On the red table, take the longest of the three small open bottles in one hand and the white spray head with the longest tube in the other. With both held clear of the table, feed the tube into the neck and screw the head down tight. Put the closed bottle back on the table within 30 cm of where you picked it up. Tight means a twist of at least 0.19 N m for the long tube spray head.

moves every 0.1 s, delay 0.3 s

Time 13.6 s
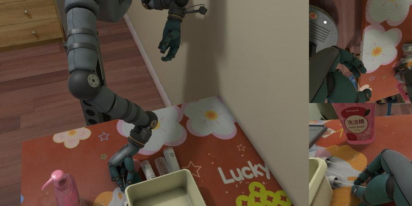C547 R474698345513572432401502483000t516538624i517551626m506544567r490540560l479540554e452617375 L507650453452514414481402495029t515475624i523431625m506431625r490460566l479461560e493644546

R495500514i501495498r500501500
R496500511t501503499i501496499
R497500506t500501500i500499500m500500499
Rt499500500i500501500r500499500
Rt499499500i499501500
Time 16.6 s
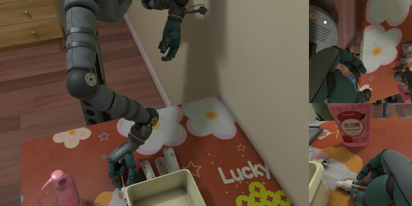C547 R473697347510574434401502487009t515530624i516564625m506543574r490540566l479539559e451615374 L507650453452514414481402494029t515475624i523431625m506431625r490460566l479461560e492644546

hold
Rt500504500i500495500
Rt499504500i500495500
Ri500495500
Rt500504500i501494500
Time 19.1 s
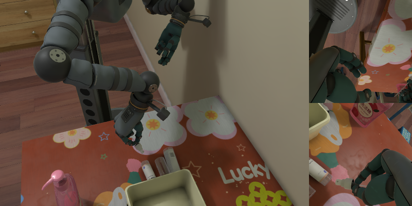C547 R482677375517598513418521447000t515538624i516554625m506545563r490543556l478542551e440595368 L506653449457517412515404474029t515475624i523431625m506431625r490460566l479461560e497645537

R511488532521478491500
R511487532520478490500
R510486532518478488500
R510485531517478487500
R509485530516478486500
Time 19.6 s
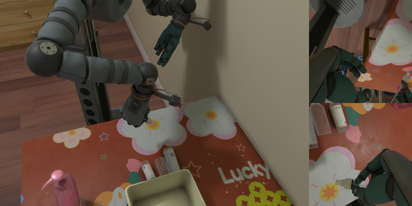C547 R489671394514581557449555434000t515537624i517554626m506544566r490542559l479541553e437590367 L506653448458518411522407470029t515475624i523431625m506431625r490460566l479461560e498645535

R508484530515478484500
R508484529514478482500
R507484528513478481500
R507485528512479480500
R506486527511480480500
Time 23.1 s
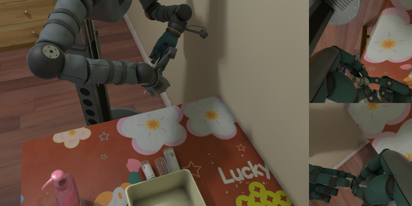C547 R499657432480535592561578484000t516537624i517554626m506544567r490542559l479541553e437592368 L501656438458518411522407470015t515469624i524440625m506438625r491460565l479461559e496646527

Ll501499498
Lr499500497l500500498
hold
Lt500492498r500500497l500500498
hold
R499500502
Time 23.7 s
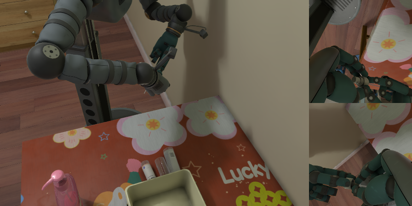C547 R499657432480535592561578484000t516537624i517554626m506544567r490542559l479541553e437592368 L501656438458518411522407470014t515468624i524440625m507438625r490460560l479460554e497646527

Lr500499499l500499499
hold
R499500501
Rt500504499i500497499 Lr499499499l500499499
Rt500501500i500499500
Rt500499500i500501500
Rt500499500i500501500 Lm499506498r500498499
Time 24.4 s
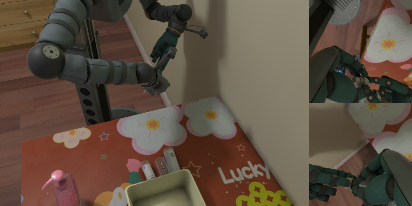C547 R499657432480535592561578484000t516537624i517554626m506544567r490542559l479541553e437592368 L501656438458519411522407470014t515468624i524440625m507438625r491459557l479459552e497646527

Rt500498500i500502500
Rt500498500i500503500
Rt500495500i499507500m500500501r500500501l500500501
Rt500496500m500499503r500500502l500498503
Rm500500505
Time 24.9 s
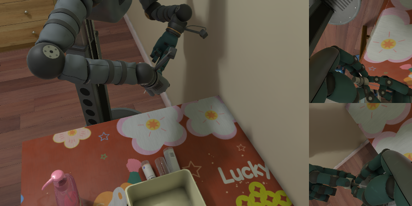C547 R499657432480535592561578484000t516535625i516556626m506544567r490542559l479541553e437592368 L501656438458518411522407470014t515468624i524440625m506438625r490457556l478458551e496646527

Rm500500505r500500502l501498503
R501498500t500499500i500502500m500500504r500500502l501499502
R506493493t500493500i500507500m500500502r500500502
R513488484499503500500t500498500i500501500m500500502r500500502l500500502
R521485476495510501500t499494500i499505500r500500502
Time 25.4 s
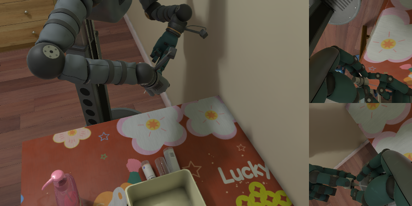C547 R499657432480535592561578484007t515531625i516563626m506543572r490541562l479539557e437592368 L501656438458518411522407470014t515468624i523440625m506438625r490457556l478458551e497646527

R525486472491517502500t500491500i500509500r500500502
R521491472489523503500t500486500i500515500
R515497475488527503500t500483500i500517500r500499501
R509501477487528503500t500485500i500514500r500499501
R506503479487528503500
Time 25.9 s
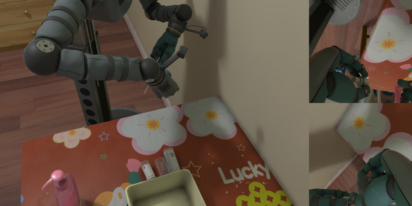C547 R509651420496543590554576466021t515522625i515572626m506543574r490541565l479539559e436589367 L501656438458518411522407470014t515468624i523440625m506438625r490457556l478458551e497646527

R505505480487528503500
R504506482487528503500
R503507483487529503500
R503508483487529503500
R502509483487529503500e523522499
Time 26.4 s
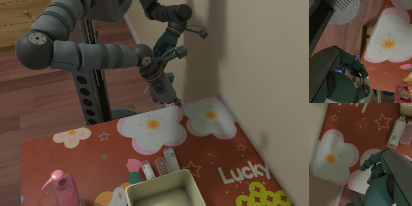C547 R515653407535564568522565428046t515504625i515589626m506543574r490540566l479539559e433586368 L501656438458518411522407470014t515468624i523440625m506438625r490457556l478458551e496647527

R501510485487528503500
R501511486487528503500
R499513486487529504500
R498513486487529504500
R498513487487528503500
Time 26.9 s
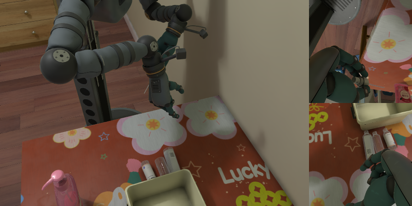C547 R517659396557578525475546415047t515504625i515589626m506543574r490540566l479539559e443596367 L501656438458519411522407470014t515468624i523440625m506438625r490457556l478458551e497647527

R497515488487528503500e534520515
R496516488487528504500e537512515
R496517489487528504500e537507515
R495518490487527503500e536504516
R493518491488525503500e531502516
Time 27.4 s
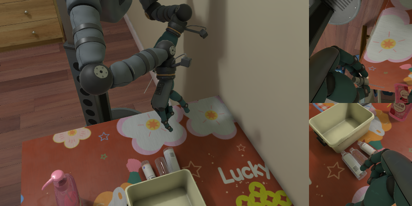C547 R516667386551582475430523432047t515504625i515589626m506543574r490540566l479539559e461611374 L501656438458518411522407470014t515468624i523440625m506438625r490457556l478458551e497647527

R490518493489522502500e525504516
R487518498492517502500e516505513
R487516502495511501500e510505509
R491509502498505501500 Lt499492498m500506497
R496502501500502500500
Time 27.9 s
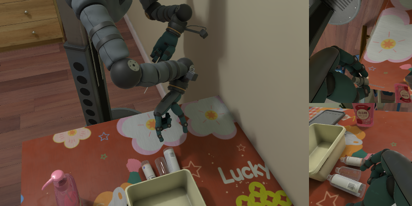C547 R512677379527574439406507468047t515504625i515589626m506543574r490540566l479539559e478613382 L502656438458518411522407470014t515468624i523440625m506438625r490457556l478458551e496646527

hold
hold
hold
hold
R500499501 Lt500491498
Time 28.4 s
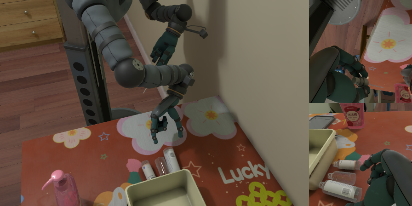C547 R509680380521573435403505475047t515504625i515589626m506543574r490540566l479539559e481615384 L501656438458518411522407470014t515469624i523441625m506439625r490457556l478458551e496647527

R501499501 Lt500490497
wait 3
Ri500501500 Lm500507497
Rt500496500i502506500m499501511
Rt500490500i505511500m498509532
Rt500486499i506514499m499538547
Rt500488498i506511498m501560537
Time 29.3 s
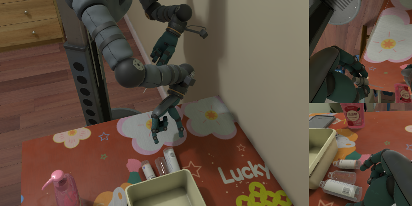C547 R509680380521573435403505475047t515504625i515589626m506543574r490540566l479539559e481615384 L501656438458518411522407470014t515468624i523441625m506438625r490457556l478458551e496647527

Rm502546518
Rm502528502
Rm500511500
hold
hold
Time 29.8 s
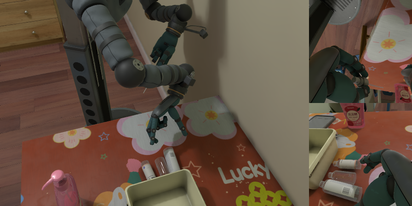C547 R509680380521573435403505475096t515489623i523605624m506596626r490540566l479539559e481615384 L501656438458518411522407470014t515468624i523441625m506438625r490457556l478458551e496647527

Lt501489497i499504498
Rm500500499
hold
hold
hold
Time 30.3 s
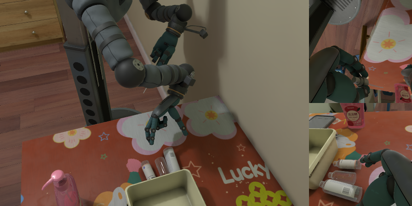C547 R509680380521573435403505475096t515488623i523606624m506606626r490540566l479539559e481615384 L501656438458518411522407470013t515468624i523441625m506438625r490457556l478458551e496647527

R499503500t500507501i500494501m500497500
R500506498t500513501i500489501m500491500e504499502
R501508497t500516501i500485501m500487500e506498503
R501509497t500514500i500488500m500487500e506499504
R500510497t500513500i500488500m500487500e505500504
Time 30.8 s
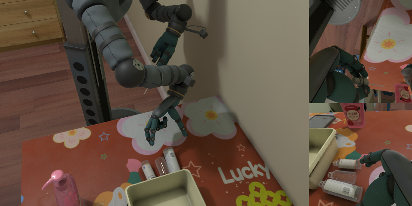C547 R509682379521573435403505475096t515492624i523602625m506605625r490540566l479539559e481615384 L501656438458518411522407470013t515468624i523441625m506439625r490457556l478458551e496647527

R500511497t500513500i500488500m500488500e505501504
R501511497t500507500i500489500m500488500e505502505
R501510497t500504500i500495500m500495500e505502505
R500509499t500503500i500497500m500495500
R499508500i500498500m500499500
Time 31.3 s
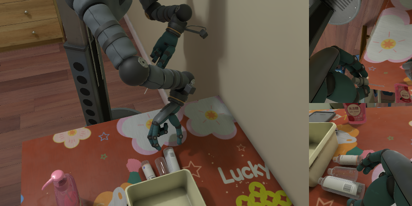C547 R510687377521573435403505475054t515514624i523581625m506584625r490540566l479539559e483615386 L501656438458518411522407470013t515468624i523441625m506439625r490457556l478458551e496647527

R499508500t501513498i500492499m500493499r500500498l500501499
R500508500t500501500i500499500m500499500r500500501l500501500
R500507500t500498500m500499500r500500501l500500501
R500506500
R500505499i500502500
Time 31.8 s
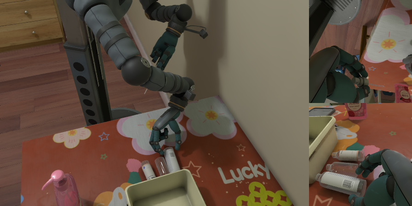C547 R510693376521573435403505475037t516522623i523573625m506576625r490540565l479539559e485616388 L501656438458518411522407470013t515468624i523441625m506439625r490457556l478458551e496647527

R500504498
R499503498
R499502499
R500501500
hold
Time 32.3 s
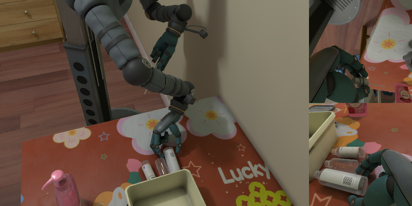C547 R511696375521573435403505475043t515518624i523576625m506576625r490540566l478539560e485618390 L501656438458518411522407470013t515468624i523441625m506439625r490457556l478458551e496647527

hold
Rt500502500i500497500m500498500 Li500503500
Rt500505500i500495500m500496500
hold
Ri500495500m500496500 Lt501488497i499504499
Rt500503500i500495500m500496500
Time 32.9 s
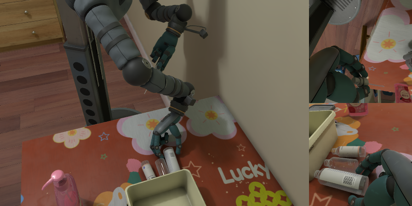C547 R511696374521573435403505475043t515518624i523576625m506576625r490540566l478539560e485618390 L501656438458518411522407470013t515468624i523441625m506438625r490457556l478458551e496647527

Ri500495500m500496500 Lm499508497
Rt500498500i500501500m500496500
Rm500496500
Rm500496500
Rt500508499i500496499m500498499
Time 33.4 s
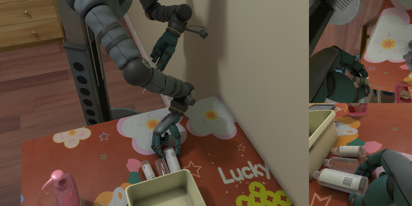C547 R511697374521573435403505475032t515522624i524570626m506570625r490540566l478539560e485618390 L501656438458518411522407470013t515468624i523441626m506438625r490457556l478458551e496647527

Rt502523495i499488497m500493497r500500497l501501498
Rt502528493i499486497m500490496
Rt502527492i498486496m500487495r500500497l501501497
Rt503530490i498484496m499485494r500500497l501500497
Ri498484495r500500497
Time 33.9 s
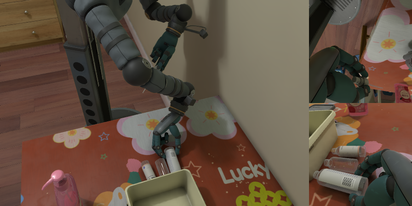C547 R511697374521573435403505475030t515523624i524569625m506567625r490540566l479539559e485618390 L501656438458518411522407470013t515468624i523441626m506439625r490457556l478458551e496647527

Rm499486494r500500497l500500498
Rr500500497l500500498
R499498501
R498488505r500501497l500501498
R497476509 Lt499488496i499504498
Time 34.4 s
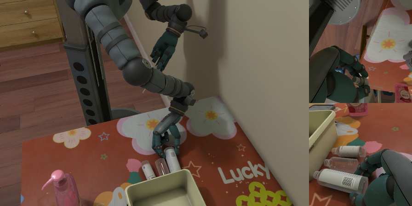C547 R511696374521573435403505475028t515524624i524568625m506567625r490540560l479540555e485618390 L501656438458518411522407470013t515468624i523441626m506439625r490457556l478458551e496647527

R496464511501499500500
R494455510502497499500t503532488i498484495m500486494r499501499l500501498e495473480
R489455505506491498500t504536485i497481494m500484493
R483459500511484497500t505542481i497478492m499481491
R480467498513479496500t505541481r500501499
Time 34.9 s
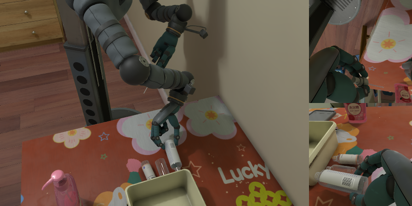C547 R510685378522574436404506473028t515524624i524568625m506566624r490541557l479541552e484614386 L501656438458518411522407470013t515468624i523441625m505438625r490457556l478458551e496647527

R481476497513478495500m499480491
R482483497512477494500r500501499
R483488497511476494500
R484491496510476493500
R484492494509476492500
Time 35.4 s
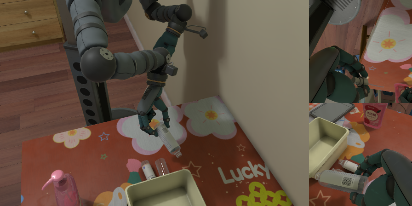C547 R502667378546582465419522446027t515525624i524568625m506567624r490542556l478542551e465596370 L501656438458518411522407470013t515468624i523441625m505438625r490457556l478458551e496647527

R484494493507475492500
R485496493506475493500
R486497493506475493500
R487497493506474492500
R487498494505474492500
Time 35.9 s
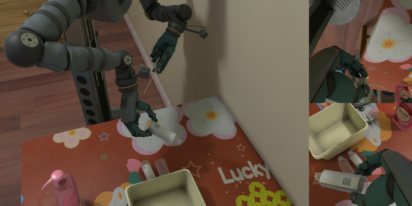C547 R494663377564577505455542421027t515525624i524568625m507567624r490543556l478542551e427585370 L501656438458518411522407470013t515468624i523441625m505438625r490457556l478458551e497647527

R488499495504474492500
R490500497503476493500
R491499498502478493500
R492499499502479493500
R492501501503477493500
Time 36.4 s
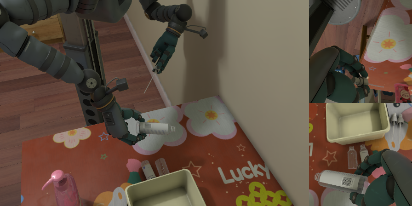C547 R487662374562566543502553415027t515525624i524568625m507567624r490543556l478542551e408573380 L501656438458518411522407470013t515468624i523441625m505438625r490457556l478458551e497647527

R491503504503474493500
R489503505503473494500e528503487
R489503506504474494500e525508488
R490504509504474493500e520515489
R490505510504475494500e515519491
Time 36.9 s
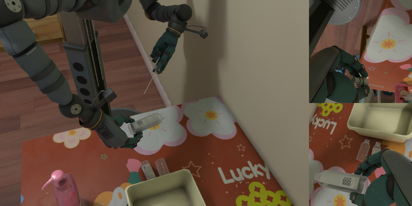C547 R482662375544556570545554429027t515525624i524568625m507567624r490543556l478542551e421565375 L502656438458518411522407470013t515468624i523441625m505438625r490457556l478458551e497647527

R491505510504478495500e512519493
R493506510504482495500e512518494
R495507510503486496500e511516495
R497506509502490498500e508511497
R498503506501495499500e506507498
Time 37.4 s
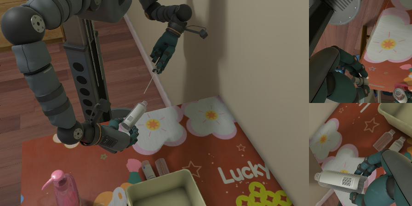C547 R476665379513547587576551461027t515525624i524568625m507567624r490543556l478542551e431572369 L501656438458519411522407470013t515468624i523441625m505438625r490457556l478458551e497647528

hold
hold
hold
R501500504
R503500506
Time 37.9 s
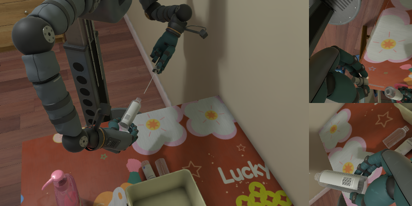C547 R474667382503544590582550472027t515525624i524568625m507567624r490543556l478542551e435577368 L501656438458519411522407470013t515468624i523441625m505438625r490457556l478458551e497647528

R503501507
R503502507500501500500
R503502508e503502499
R503501508501501499500e505501499
R502500508
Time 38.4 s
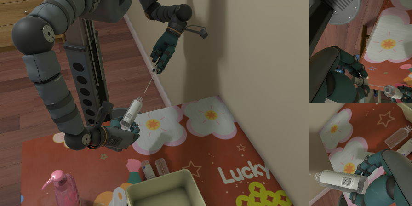C547 R475667384504544590582550472027t515525624i524568625m507567624r490543556l478542551e435576368 L501656438458518411522407470013t515468624i523441625m505438625r490457556l478458551e497647528

R502498508500501500500
R503497509t506541481
R503497509e505495500
R503497508e507496500 L499500499e505498499
R502497508e506496500 L498500498e507497500
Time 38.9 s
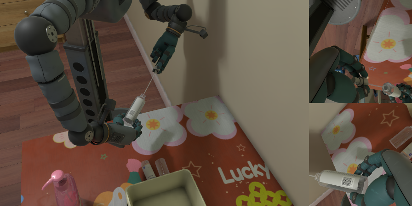C547 R477668388505543590582550471027t515525624i524568625m507567624r490543556l478542551e437576368 L501656438458518411522407470013t515468624i523441625m505438625r490457556l478458551e496646528

R503496510e505495500 L497500497e507497499
R505495513e506494500 L497501495500500500500e506498497
R506494515e507493500 L496502493e503499494
R506494516e505492501 L495501492
R505494515 L496501493
